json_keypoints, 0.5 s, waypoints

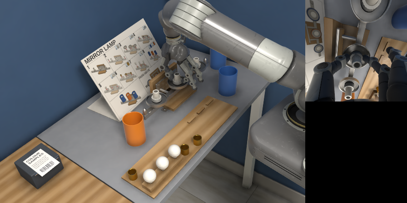R 647 -32 108, -3 -1 -100, -95 -31 4, 35, tips 0 -30 175, 30 95 176, 0 29 178, -30 94 176. Base. Camera -240 796 948, 62 -48 -62, -66 -74 -9
{"arm": {"points": [651.5, -29.8, 228.4, 673.7, -23.0, 107.4, 621.3, -40.1, 109.4], "thumb": [0.0, -29.6, 175.3], "index": [30.3, 95.0, 176.0], "middle": [0.0, 28.9, 178.1], "ring": [-30.3, 94.1, 176.4]}, "base": [0.0, 0.0, 0.000]}

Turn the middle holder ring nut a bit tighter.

{"arm": {"points": [651.1, -30.4, 233.7, 676.8, -22.6, 112.7, 617.4, -41.6, 114.9], "thumb": [0.0, -33.8, 174.9], "index": [30.3, 94.9, 176.0], "middle": [0.0, 31.3, 178.1], "ring": [-30.3, 94.9, 176.1]}, "base": [-0.1, 0.0, 0.000]}
